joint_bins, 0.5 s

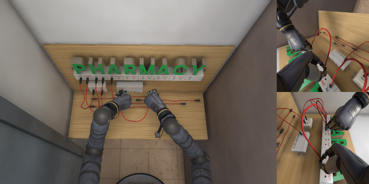R joints 43 13 -31 119 16 -76 -33, 603 -50 280, 81 -17 -56, 36 90 26, 1, tips 14 35 125, 17 57 126, 7 45 63, -10 43 56, -22 42 51. L joints 50 4 -14 115 29 -110 -80, 584 115 301, 81 22 -54, -4 94 33, 0, tips 14 -37 124, 16 -59 125, 7 -45 63, -10 -43 56, -22 -42 51. Torso joints 702. Base. Camera 190 21 1287, 39 1 -92, 2 -100 0

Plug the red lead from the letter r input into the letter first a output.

128 129 128 129 128 128 128 0 128 128 128 128 128 128 128 128 128 128 128 128 128 128 128 149 156 114 86 171 155 113 0 128 127 127 128 129 127 128 128 128 128 128 128 128 128 128 128 128 128 128
